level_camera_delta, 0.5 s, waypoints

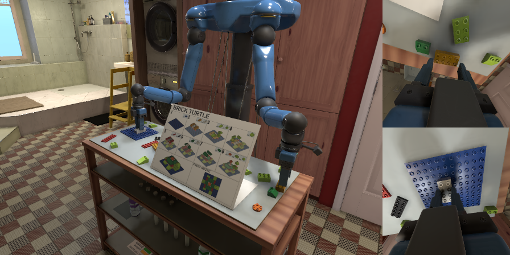R -305 508 1308, -1 100 -1, -70 0 72, 25. L 357 499 760, -1 100 0, 51 0 86, 62. Base. Camera 554, 0 36 93, 100 0 0

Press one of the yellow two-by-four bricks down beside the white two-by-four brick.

R501500500501500498488 L494511503500501499500 B500500500
